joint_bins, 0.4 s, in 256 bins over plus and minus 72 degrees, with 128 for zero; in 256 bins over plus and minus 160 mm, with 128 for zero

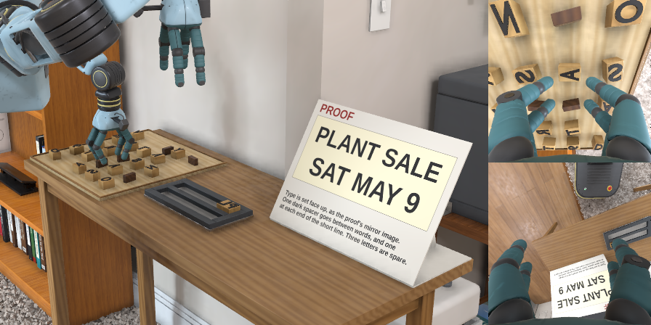R joints 134 74 -105 125 -64 106 143, 343 -279 426, 0 0 -100, 0 100 0, 112, tips 19 -66 131, 19 66 131, -19 66 131, -19 -66 131. L joints 10 86 -53 123 58 -61 64, 288 366 55, -2 6 -100, -95 -32 0, 43, tips 18 29 131, 19 -30 131, -19 -29 131, -19 30 131. Torso joints 737. Base. Camera 47 -1586 736, 28 90 -34, 95 -30 0

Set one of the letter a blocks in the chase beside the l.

128 128 128 128 128 128 128 255 128 128 128 128 128 128 128 128 128 128 128 128 128 125 127 126 126 128 128 97 128 128 128 128 128 128 128 128 128 128 128 128 128 128 128 128
